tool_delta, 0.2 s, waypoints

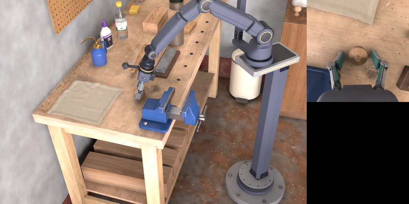R -129 1097 1409, -31 95 3, 8 0 100, 74. Camera 1119, -4 64 77, 100 6 0

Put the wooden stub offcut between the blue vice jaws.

R500500500500500500468
